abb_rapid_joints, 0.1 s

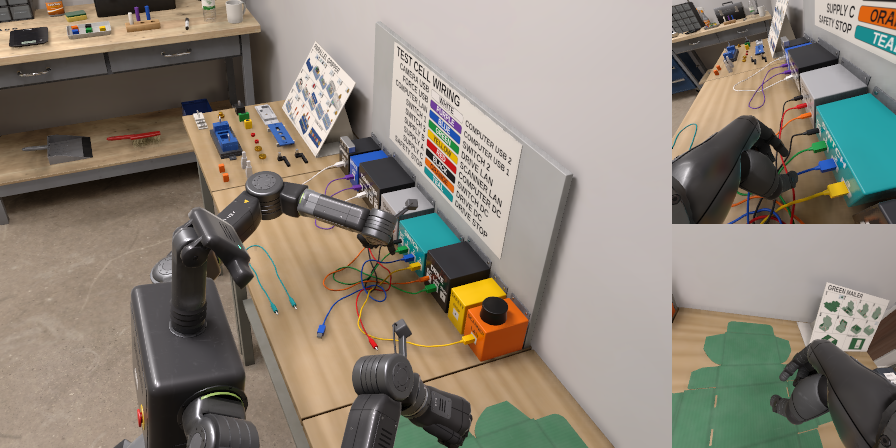R joints 151 77 -106 127 -94 91 -98, 419 -321 242, 13 22 -97, 86 -51 0, 11, tips 15 28 124, 15 66 126, 7 43 74, -10 40 66, -21 40 59. L joints 109 40 -99 89 57 -106 149, 614 326 104, 42 6 -90, 13 -99 0, 12, tips 15 -28 125, 15 -66 125, 6 -44 74, -10 -40 66, -21 -39 60. Torso joints 188. Base. Camera 6 -899 1183, 28 75 -59, 94 -35 0
T_ROB_R: MoveAbsJ [150.9,77.0,-105.6,126.5,-94.3,91.5,-97.7], vmax, fine, tool0;
T_ROB_R: g_MoveTo 11.4;
T_ROB_R: Set_thumb [14.9,28.1,124.3];
T_ROB_R: Set_index [14.8,65.7,125.6];
T_ROB_R: Set_middle [6.5,43.3,74.1];
T_ROB_R: Set_ring [-10.2,40.0,66.0];
T_ROB_R: Set_little [-21.3,39.5,59.4];
T_ROB_L: MoveAbsJ [109.0,40.5,-98.8,89.1,57.2,-106.0,148.8], vmax, fine, tool0;
T_ROB_L: g_MoveTo 12.1;
T_ROB_L: Set_thumb [14.9,-27.9,124.6];
T_ROB_L: Set_index [14.9,-66.4,125.2];
T_ROB_L: Set_middle [6.3,-43.6,74.4];
T_ROB_L: Set_ring [-9.6,-40.0,66.1];
T_ROB_L: Set_little [-21.0,-39.0,59.7];
Set_torso [188.1];
Set_base [0.0,0.0,0.0];

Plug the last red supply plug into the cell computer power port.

T_ROB_R: MoveAbsJ [150.8,76.9,-105.7,126.5,-94.5,91.4,-97.6], vmax, fine, tool0;
T_ROB_R: g_MoveTo 11.6;
T_ROB_R: Set_thumb [14.3,27.9,124.5];
T_ROB_R: Set_index [14.6,65.7,125.6];
T_ROB_R: Set_middle [6.5,43.2,74.1];
T_ROB_R: Set_ring [-10.2,40.1,66.4];
T_ROB_R: Set_little [-20.9,39.5,58.9];
T_ROB_L: MoveAbsJ [109.4,41.7,-98.2,91.5,57.8,-107.5,149.3], vmax, fine, tool0;
T_ROB_L: Set_thumb [14.8,-28.0,124.6];
T_ROB_L: Set_index [14.6,-66.1,125.1];
T_ROB_L: Set_middle [6.3,-43.8,74.8];
T_ROB_L: Set_ring [-9.6,-40.4,66.0];
T_ROB_L: Set_little [-20.7,-38.9,59.8];
Set_base [0.1,0.0,0.0];
